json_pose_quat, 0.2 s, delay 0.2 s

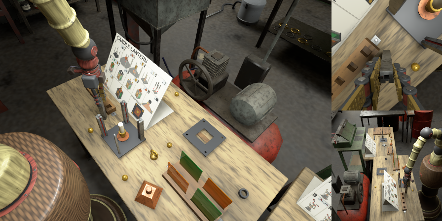R 460 150 138, -1 0 -100, -83 -56 1, 21. Camera 139 -424 863, 51 34 -79, 61 -79 6
{"arm": {"position": [0.460, 0.150, 0.138], "rotation": [0.002, 0.884, -0.467, -0.003], "gripper": 0.021}}

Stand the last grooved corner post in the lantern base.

{"arm": {"position": [0.460, 0.150, 0.156], "gripper": 0.012}}
